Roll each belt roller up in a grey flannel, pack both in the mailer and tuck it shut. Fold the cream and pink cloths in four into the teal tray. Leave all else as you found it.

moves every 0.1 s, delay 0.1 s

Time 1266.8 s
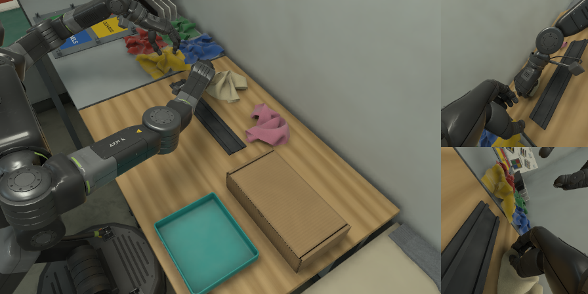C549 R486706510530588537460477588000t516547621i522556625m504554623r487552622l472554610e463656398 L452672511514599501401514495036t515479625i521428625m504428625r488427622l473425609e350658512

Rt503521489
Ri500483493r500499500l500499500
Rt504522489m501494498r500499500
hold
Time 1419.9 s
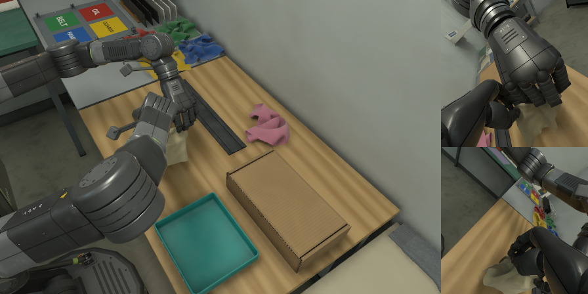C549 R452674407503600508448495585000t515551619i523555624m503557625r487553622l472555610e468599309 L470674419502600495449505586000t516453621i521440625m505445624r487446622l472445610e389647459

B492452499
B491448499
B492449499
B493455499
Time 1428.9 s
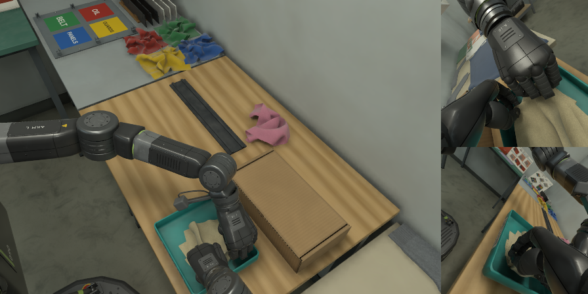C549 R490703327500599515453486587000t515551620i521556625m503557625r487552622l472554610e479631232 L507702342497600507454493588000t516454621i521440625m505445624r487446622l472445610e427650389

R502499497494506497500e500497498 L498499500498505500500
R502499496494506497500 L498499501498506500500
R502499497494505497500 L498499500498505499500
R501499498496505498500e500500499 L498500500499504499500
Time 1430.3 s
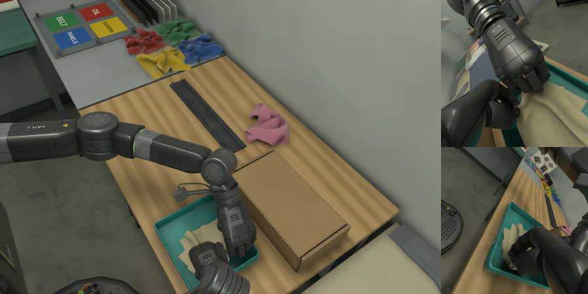C549 R490700326505600504458499591000t515552620i521556625m503557625r487552622l472554610e479629234 L506700342501600500458501591000t516454621i521440625m504445624r487446622l472445610e426651393

R492480511501491500500 L496481504493491496500e491492527
R492480510501491500500 L496480502492492496500
R494480508501493500500 L497480502491493496500
R496480505501495501500 L498480502492495496500
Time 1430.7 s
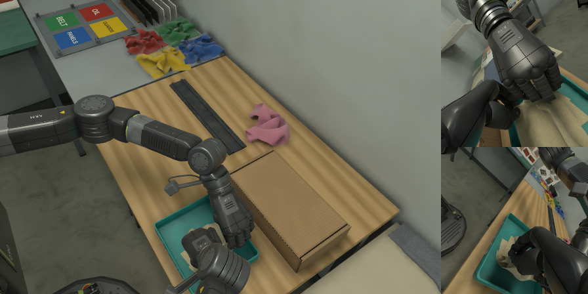C549 R488692330505600506447497585000t515552620i521556625m503557625r487552622l472554610e481626237 L506692343508599489448513585000t516453621i521440625m504445624r487446622l472445610e422649404

R498480502 L499481501492497496500
R499481499501499501500 L500481499492499496500
R502480495 L501480497492500496500
R504479493501500500500 L502480495493500496500
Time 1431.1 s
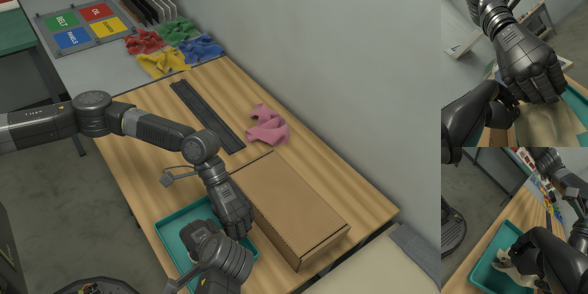C549 R488684330504600508445496584000t515552620i521556625m503557625r487552622l472554610e480625235 L506684342513597478447525581000t516453621i521440625m504445624r487446622l472445610e420650408

R505479491501500500500 L504479493493500495500
R505480490501500501500 L505480492493500495500
R506482490 L506482491493500495500e502501496
R507484489 L506485490492500494500e502499497
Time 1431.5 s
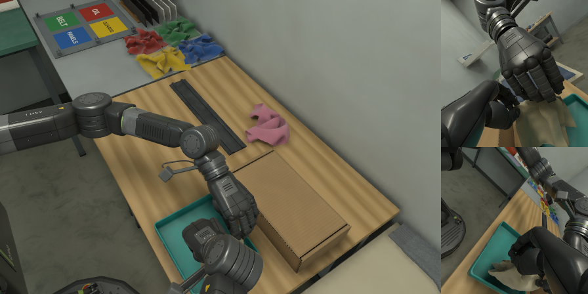C549 R491676326503600509445494583000t515552620i521556625m503557625r487552622l472554610e477625232 L509676338520593469449537578000t516453621i521440625m504445624r487446622l472445610e420650407

R507488489501500500500 L506489489492500494500e503498496
R507492489 L506492489493500495500e503500494
R507496487 L507496488493500495500e503503493
R508498486500500501500 L507499488493500495500e504505491
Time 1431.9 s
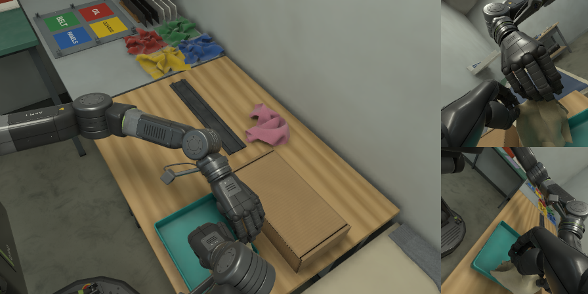C549 R494673321503599510445493583000t515552620i521556625m503557625r487552622l472554610e476626229 L513673333527587459452549573000t516453621i521440625m504445624r487446622l472445610e421650405

R509499484 L509500486493500495500e504507488
R510500483 L510500484493500495500e506507484
R511500481500500500500 L510502482492500495500e507509482
R511500482 L510501483492500495500e506508481
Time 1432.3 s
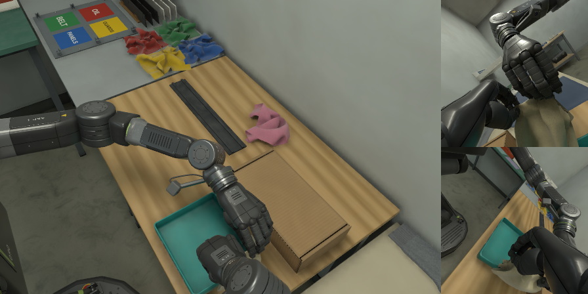C549 R499673314501599511445492583000t515552620i521556625m503557625r487552622l472554610e474627226 L518673326532581450456559568000t516453621i521440625m504445624r487446622l472445610e423653400

R510500483 L509501485493500495500e506509481
R508500485500500500500 L508500486494500495500
R507501488 L506501489494500496500
R505501492 L504502492494500496500
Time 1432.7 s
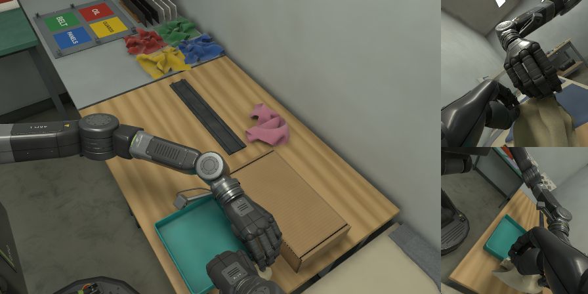C549 R503674307501599511445491583000t515552620i521556625m503557625r487552622l472554610e472629223 L522674320537573443461568562000t516453621i521439625m504445624r487446622l472445610e425658392

R502504496 L502505496493499496500e499513491
R500506498 L500507498493499496500
R499507499 L499508500495500496500
R499507499 L498508500496500497500
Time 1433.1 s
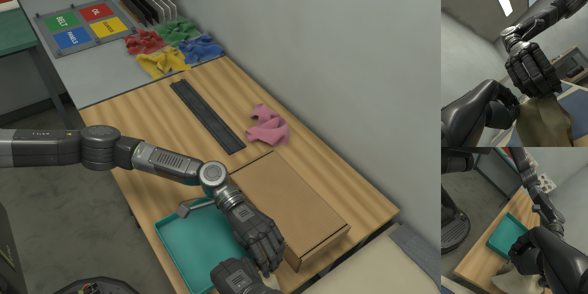C549 R504677306501599511445492583000t515552620i521556625m503557625r487552622l472554610e472630223 L523677318541566437464575555000t516453621i521439625m504445624r487446622l472445610e424664389

R499504499
R499501500 L498501500
hold
hold
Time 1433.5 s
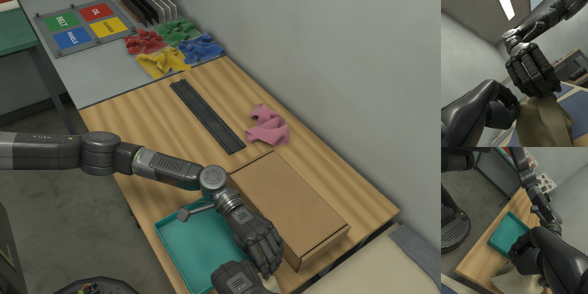C549 R504678305501599511445492583000t515552620i521556625m503557625r487552622l472554610e472630223 L523678318542564436465577554000t516453621i521439625m504445624r487446622l472445610e424666389

hold
hold
hold
hold
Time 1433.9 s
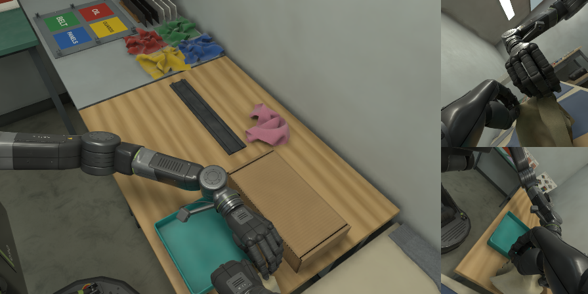C549 R504678306501599511445492583000t515552620i521556625m503557625r487552622l472554610e472630223 L523678318542564436465577554000t516453621i521439625m504445624r487446622l472445610e424666389

hold
hold
hold
R496499504 L496499504
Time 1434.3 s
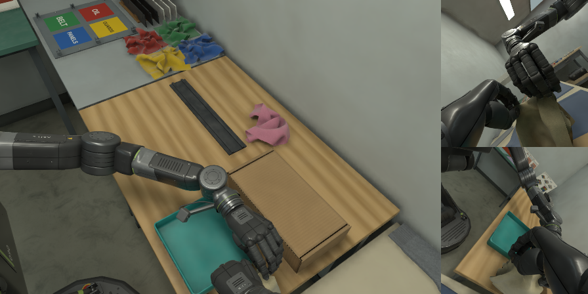C549 R504678306501599511445492583000t515552620i521556625m503557625r487552622l472554610e472630223 L523678318542564436465577554000t516453621i521439625m504445624r487446622l472445610e424666389

R494500507 L494499507
R491501511 L492501512
R490501514499500499500 L490501513500501500500
R489501515 L489502515
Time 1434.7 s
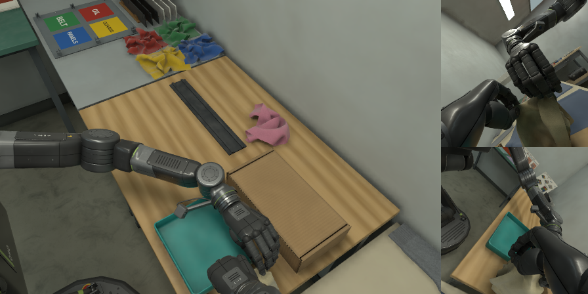C549 R502679310502599510445492583000t515552620i521556625m503557625r487552622l472554610e473630224 L521679322542564436465577554000t516453621i521439625m504445624r487446622l472445610e421668394

R488501516499499499500 L488501515
R489502516 L488502516
R489503515499500499500 L489503515e492503515
R489504514 L490504514e493502513
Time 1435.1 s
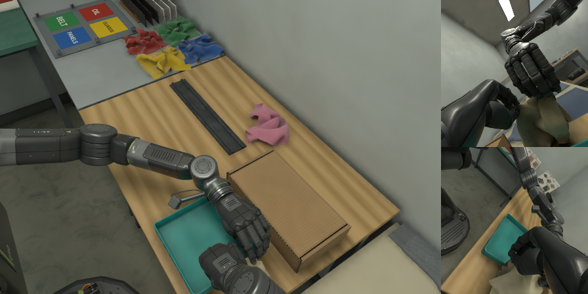C549 R498680316503600509445494583000t515552620i521556625m503557625r487552622l472554610e475629227 L516681329542564436465577554000t516453621i521439625m504445624r487446622l472445610e418670401

R489505513499500499500 L490504513
R490507513499500499500 L490506512
R491508513499500499500 L491508512e491513505
R491508513499500499500e505496509 L490509512
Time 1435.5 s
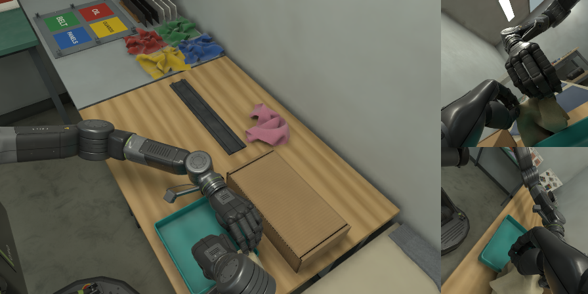C549 R494684321504600507445496583000t515552620i521556625m503557625r487552622l472554610e477628230 L513684334542564436465577554000t516453621i521439625m504445624r487446622l472445610e414673405

R490509512498500499500e505495509 L491509513
R490508513498501498500e505494510 L491508513
R490508513e505496510 L490508513
R490507513499500499500e506499511 L490507513
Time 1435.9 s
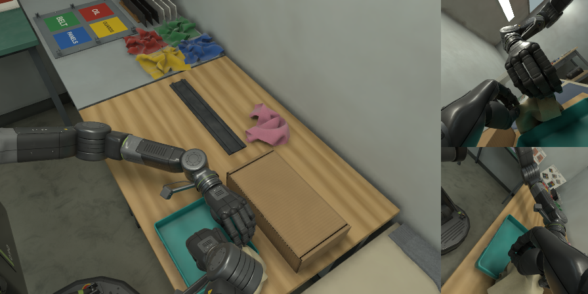C549 R491688327506600505445499584000t515552620i521556625m503557625r487552622l472554610e479626234 L509688339542564436465577554000t516453621i521439625m504445624r487446622l472445609e410676408

R490506514499500499500e506498512 L490506514
R490505514499500499500e506495514 L490505514
R490506514498500498500e506495514 L489507514501500501500
R489505515e506496514 L490505514
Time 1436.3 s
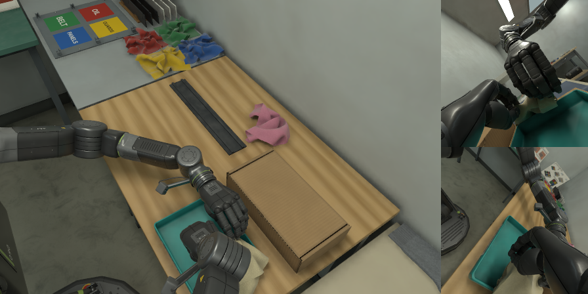C549 R487691332507600502445502584000t515552620i521556625m503557625r487552622l472554610e482624240 L506691345542565436465576554000t516453621i521439625m504445624r487446622l472445610e406678413

R489505515499500499500e506498514 L490505514501501501500
R490505514499500499500 L490504514501501501500
R490505513498500499500 L490504513502500501500
R490504513 L490504513
